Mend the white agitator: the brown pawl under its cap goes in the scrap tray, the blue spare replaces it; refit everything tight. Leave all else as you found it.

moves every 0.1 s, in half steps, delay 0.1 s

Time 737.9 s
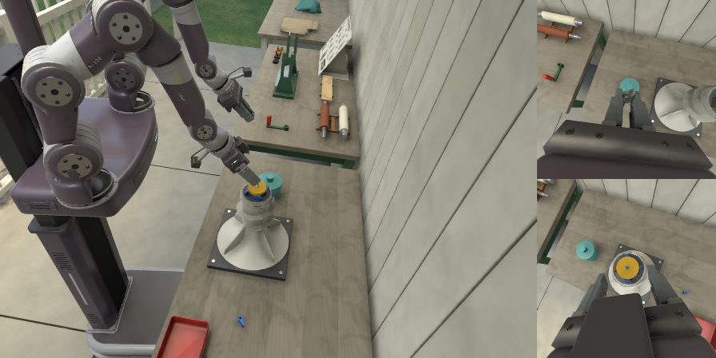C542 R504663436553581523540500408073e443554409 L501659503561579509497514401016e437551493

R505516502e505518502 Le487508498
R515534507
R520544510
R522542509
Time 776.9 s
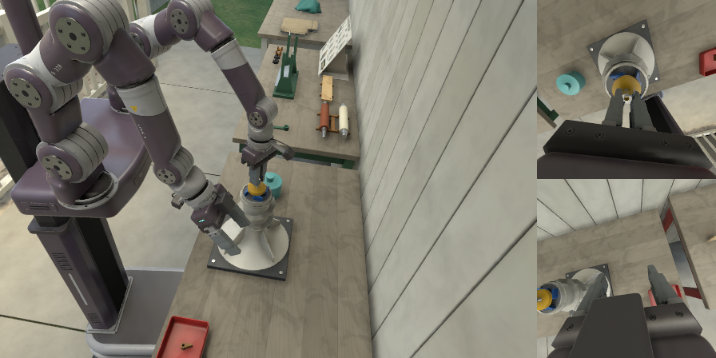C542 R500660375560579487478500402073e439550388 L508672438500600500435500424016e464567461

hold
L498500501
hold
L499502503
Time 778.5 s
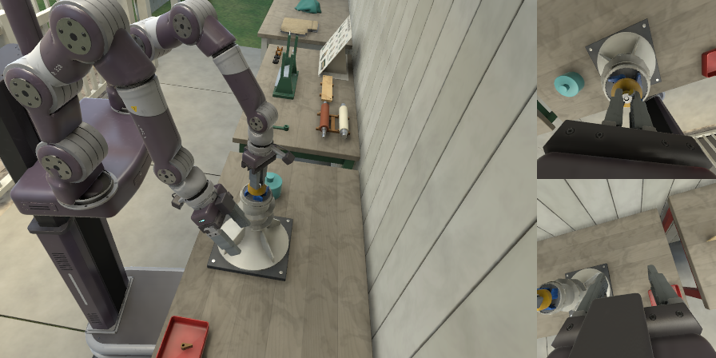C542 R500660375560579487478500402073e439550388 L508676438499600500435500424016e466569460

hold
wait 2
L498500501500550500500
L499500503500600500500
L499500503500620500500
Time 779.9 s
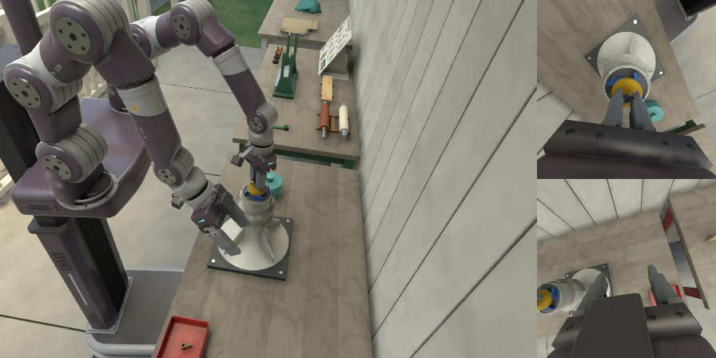C542 R500660375560579487478500402073e439550388 L508676438500600500459500591016e466569460

L500500500500624500500
L500500500500624500500
L499500498500624500500
L499500498500624500500
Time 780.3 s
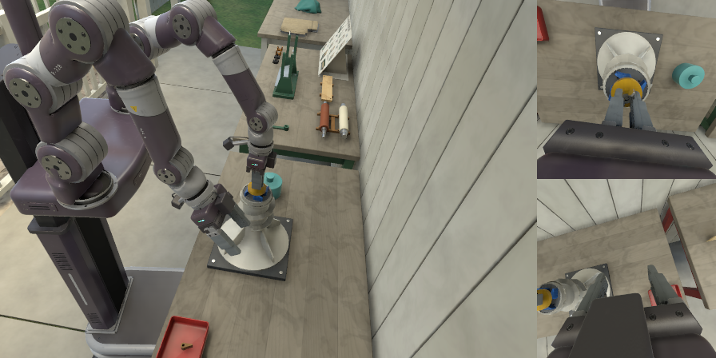C542 R500660375560579487478500402073e439550388 L508676438500600500546500589016e466569460

L499500498500624500500
L497500499502624499500
L497500499502626499500
L497498499500626500500
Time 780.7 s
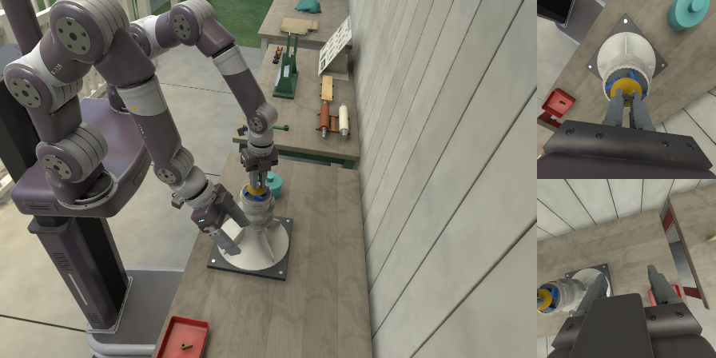C542 R500660375560579487478500402073e439550388 L508676438500600500598500520016e466569460

L497498499500624500500
L497498499500624500500
L498498501500624500500
L498498501500624500500
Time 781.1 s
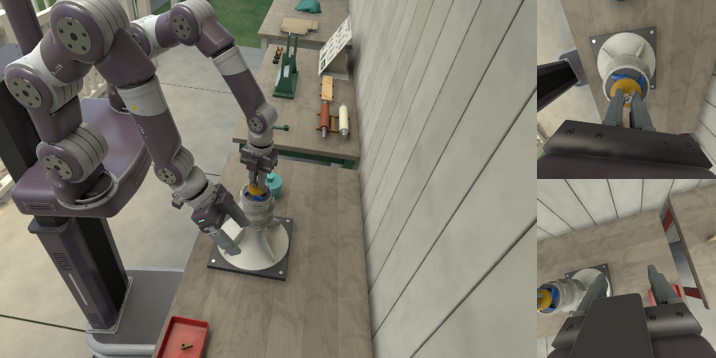C542 R500660375560579487478500402073e439550388 L508676438500600500577500436016e465569460

L496498501500626500500
L496498501500624500500
L496498501500616500500
L498498501500576500500
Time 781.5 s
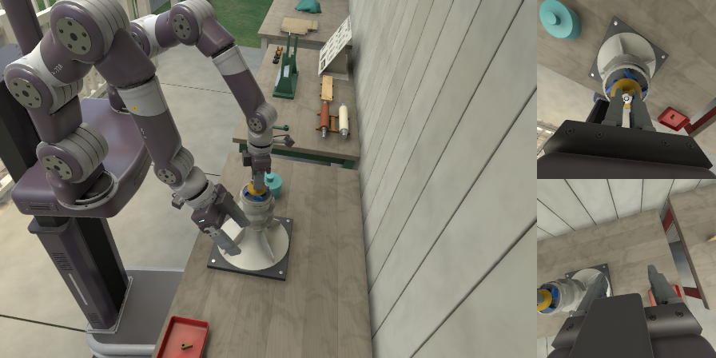C542 R500660375560579487478500402073e439550388 L508676438500600500498500400016e465569460

hold
hold
hold
L498498501500500500534
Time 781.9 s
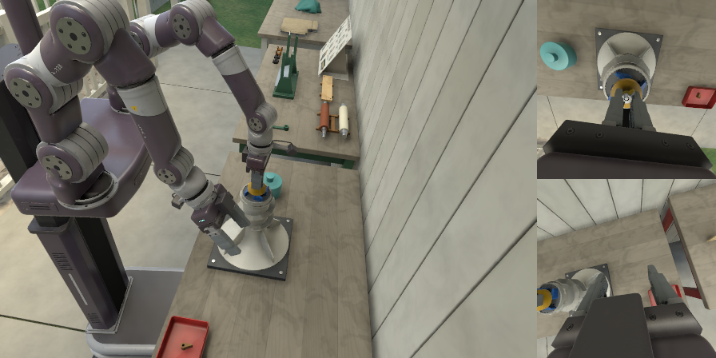C542 R500660375560579487478500402073e439550388 L508676438500600500476500403016e465569460

hold
hold
hold
L496498501500492500500
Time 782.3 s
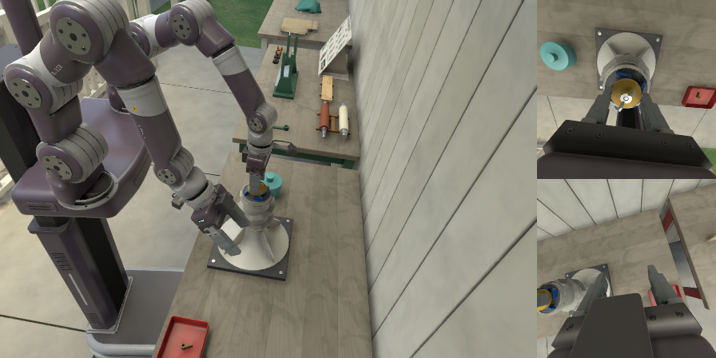C542 R500660375560579487478500402073e439550388 L508676438500600500476500403050e465569460

L499498503500450500500
L501498502500406500500
L501500502500382500500
L498500501500376500500
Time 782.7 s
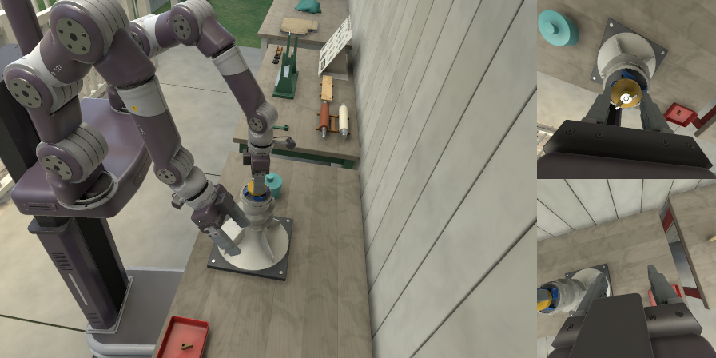C542 R500660375560579487478500402073e439550388 L508676438500600500531500405050e465570460

L496498501500376500500
L496498501500374500500
L499498503500376500500
L499498503502378499500
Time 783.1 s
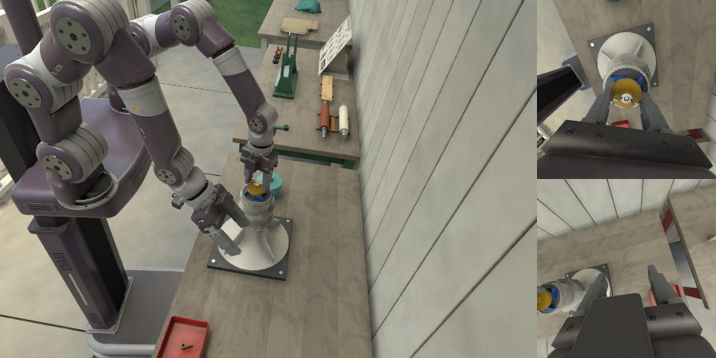C542 R500660375560579487478500402073e439550388 L508676438500600500594500465050e465570460

L499498503502376499500
L498500501499376498500
L498500501499376498500
L496498501500376500500
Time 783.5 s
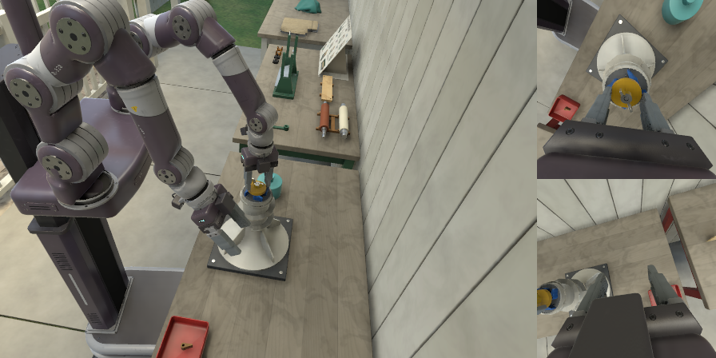C542 R500660375560579487478500402073e439550388 L508676438500600500586500551050e465570460

Re498500501 L496498501500376500500e506496498
L499498503500376500500
L499500503499376498500
L498500501499378498500
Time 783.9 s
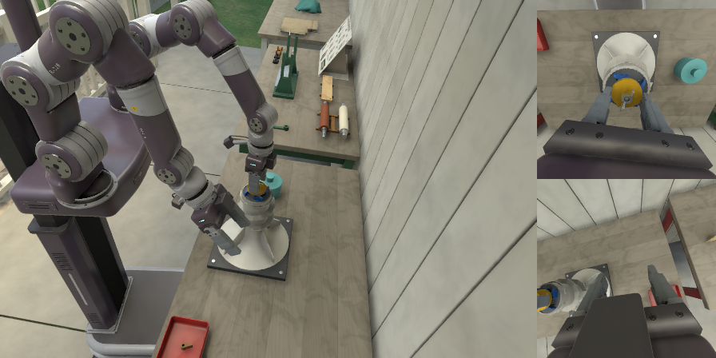C542 R500660375560579487478500402073e439550388 L508676438500600501513499599050e466569460

L498498501499376498500
L496498501500376500500
L497498503498376501500
L499498503499376498500
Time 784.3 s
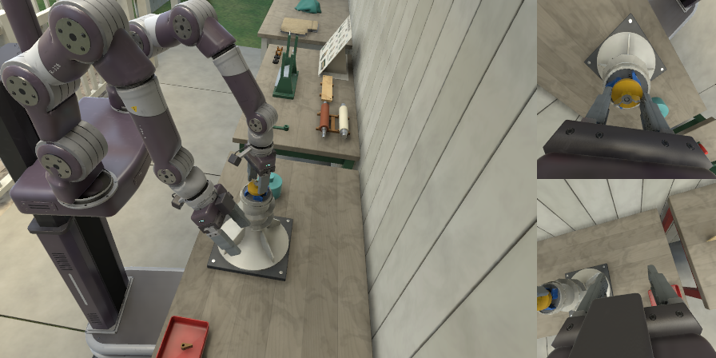C542 R500660375560579487478500402073e439550388 L508676438500600500431499572050e466569460

L499498503499376498500
L498498501500376500500
L498498501500376500500
L498500501499378498500
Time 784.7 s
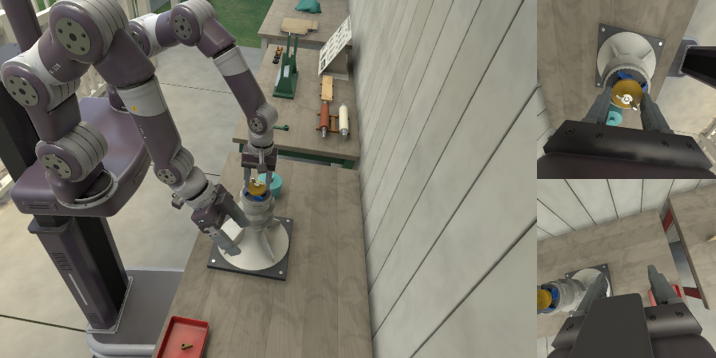C542 R500660375560579487478500402073e439550388 L508676438499600501400499491050e466570460

L498500501499378498500
L497498503500386500460
L497498503500426500460
L498498501500470500461
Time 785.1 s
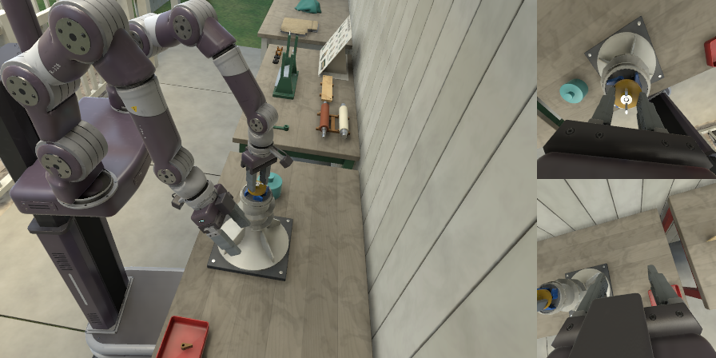C542 R500660375560579487478500402073e439550388 L508676438500600500434500425018e466570460

L498498501
hold
hold
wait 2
L498498501500550500500
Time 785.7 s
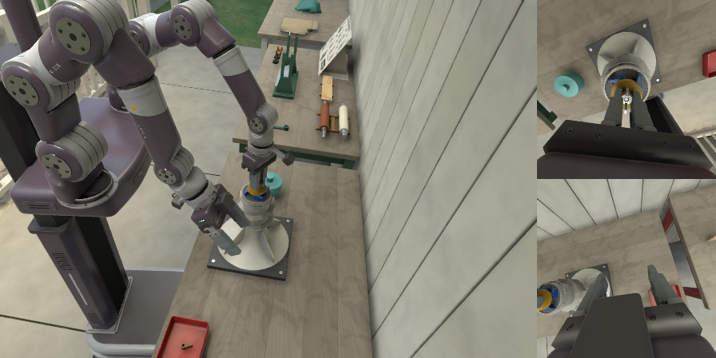C542 R500660375560579487478500402073e439550388 L508676438499600500435500424017e466570460

L498498501500600500500
L498498501500622500500
L498498501500622500500
L498498501500626500500
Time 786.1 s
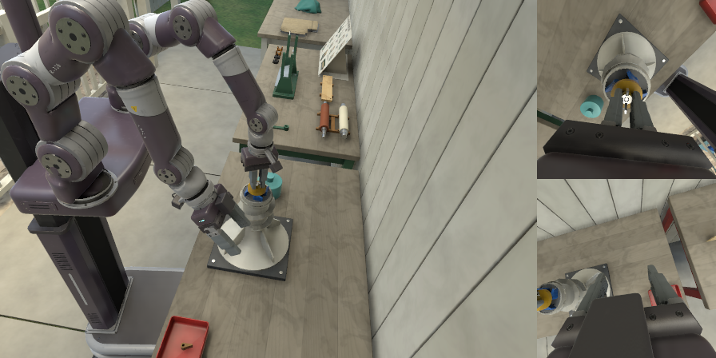C542 R500660375560579487478500402073e439550388 L508676438500600501400500491017e466570460

L498498501500626500500
L498498501500624500500
L498498501500624500500
L498498501500624500500
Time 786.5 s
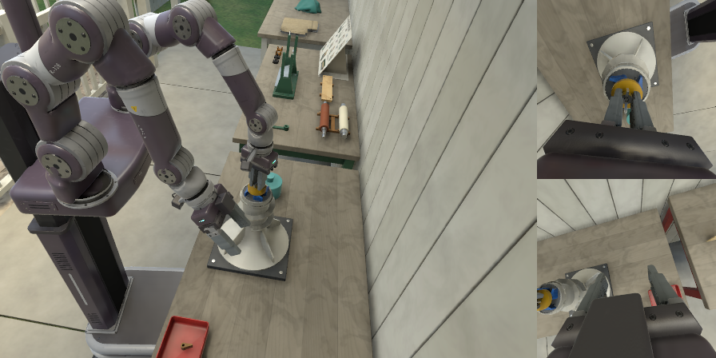C542 R500660375560579487478500402073e439550388 L508676438500600501432500573017e466570460

L498498501501624502500
L498498501501624502500
L498498501500624500500
L498498501500624500500
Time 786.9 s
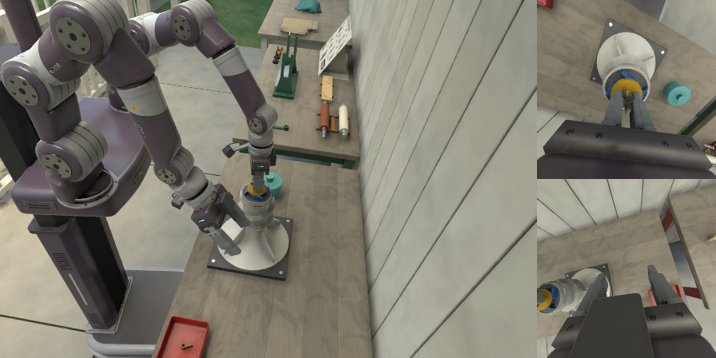C542 R500660375560579487478500402073e439550388 L508676438500600500514500599017e466570460

L498498501500624500500
L498498501500626500500
L498498501501624502500
L498498501501624502500
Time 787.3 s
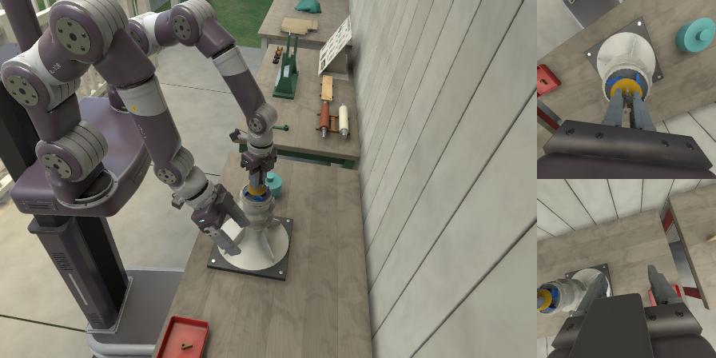C542 R500660375560579487478500402073e439550388 L508676438500600500586500551017e466570460

L498498501500624500500
L498498501500624500500
L498498501500626500500
L498498501500624500500
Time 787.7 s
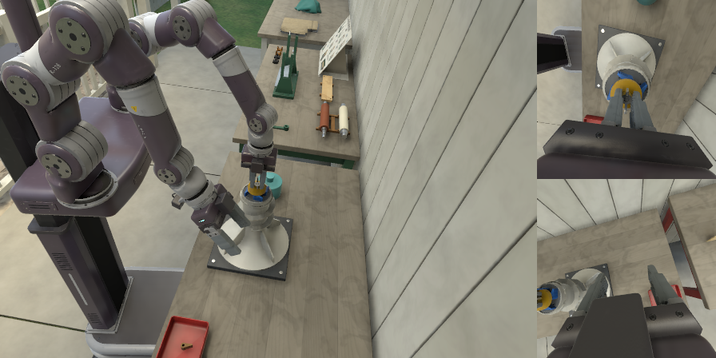C542 R500660375560579487478500402073e439550388 L508677438500600501593500465017e465570460

L498498501500624500500
L498498501501624502500
L498498501501624502500
L498500501500624500500
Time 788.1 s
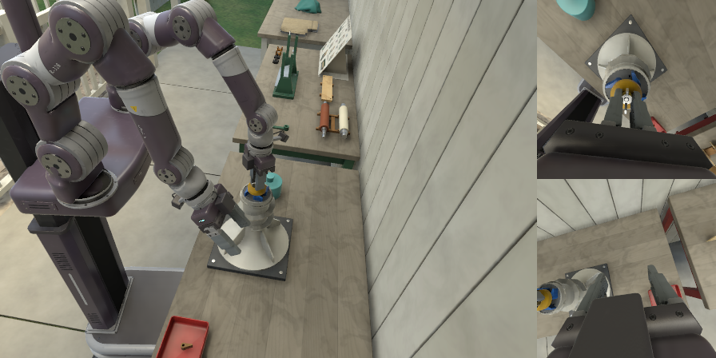C542 R500660375560579487478500402073e439550388 L508677438500600501531501405017e465570460

L498500501500618500500
L498498501500574500500
hold
hold
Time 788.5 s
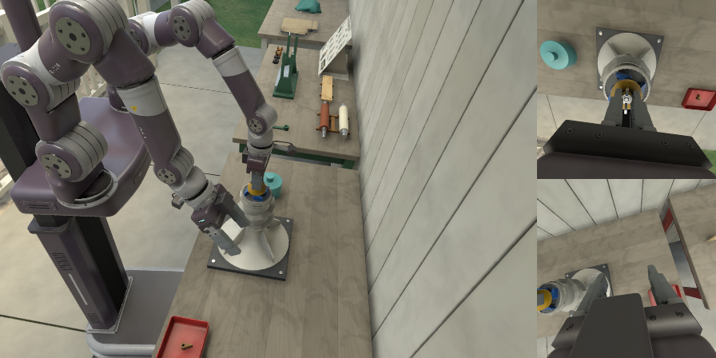C542 R500660375560579487478500402073e439550388 L508677438500600501476501403017e465570460

L498498501500500500500
L498498501500500500533
hold
hold
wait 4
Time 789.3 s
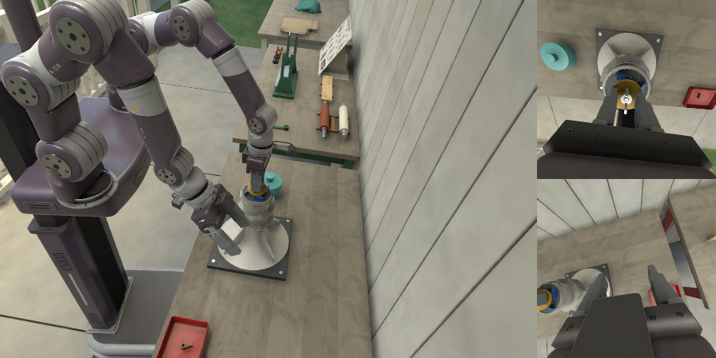C542 R500660375560579487478500402073e439550388 L508677438500600501476501403050e465570460

hold
L497500503500492500500
L497500503500450500500
L498498501500406500500
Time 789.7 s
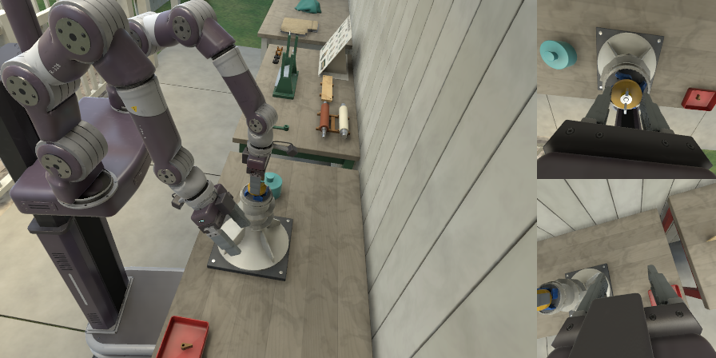C542 R500660375560579487478500402073e439550388 L508677438500600501490501401050e465570460

L498498501500382500500
L498498501499378498500
L499498503499376498500
L499498503500376500500
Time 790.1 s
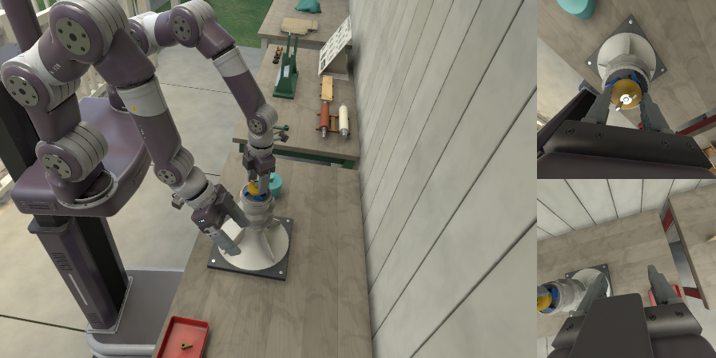C542 R500660375560579487478500402073e439550388 L508677438500600500569500427050e465570460

L498498501500374500500
L498498501500374500500
L496498501499374498500
L497498503499376498500
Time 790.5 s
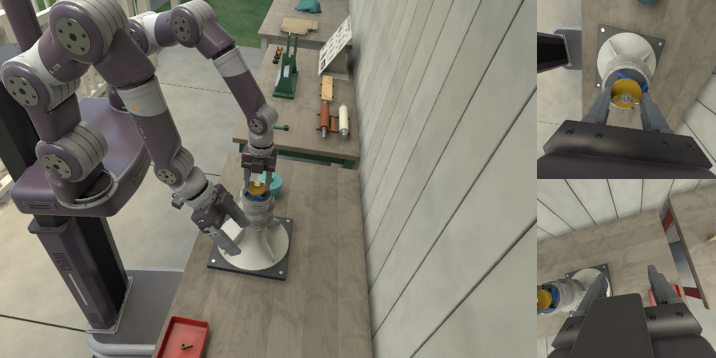C542 R500660375560579487478500402073e439550388 L508677438500600500600500510050e465570460

L499498503500378500500
L498498501500376500500
L498498501500376500500
L498498501500376500500
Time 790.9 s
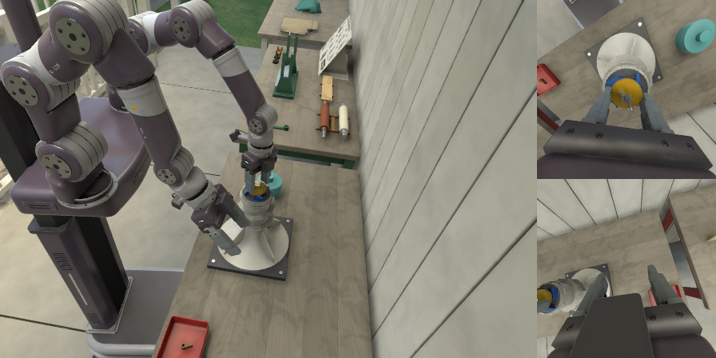C542 R500660375560579487478500402073e439550388 L508677438500600501556500583050e465570460

L499498503499374498500
L497500503499374498500
L496498501499376498500
L498498501500376500500
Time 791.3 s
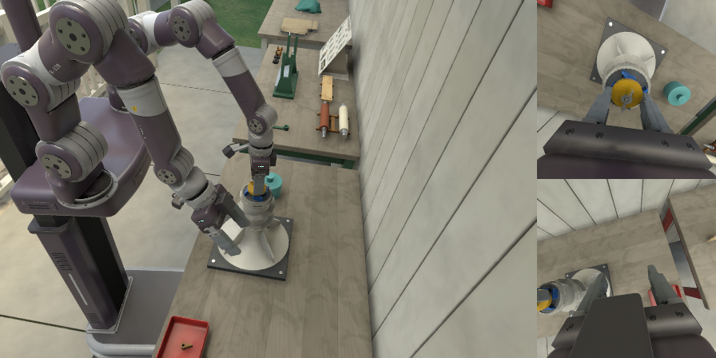C542 R500660375560579487478500402073e439550388 L508677438500600501469499595050e465570460

L498498501500376500500
L499498503499374498500
L499498503499376498500
L498498501499378498500
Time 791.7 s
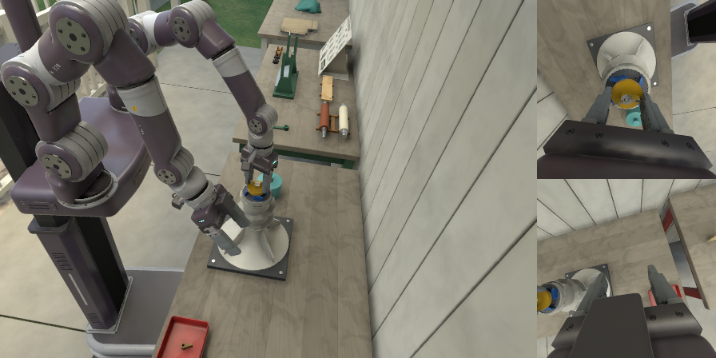C542 R500660375560579487478500402073e439550388 L508677438500600501406500535050e465570460

L498498501499376498500
L498498501499376498500
L499498503500376500500
L499498503500384500460
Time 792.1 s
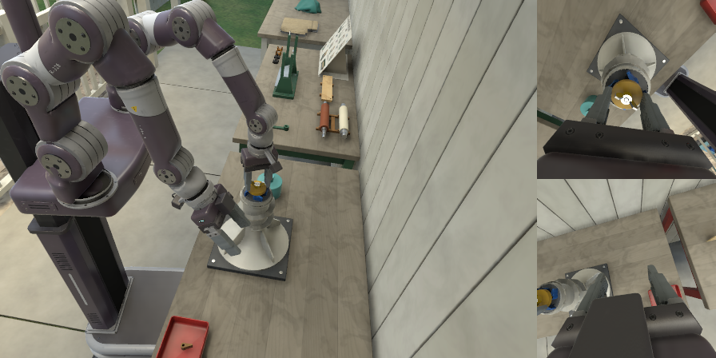C542 R500660375560579487478500402073e439550388 L508677438500600501414500449050e465571460

L498498501499426498460
L496498501499470498460
L496498501500496500483
hold
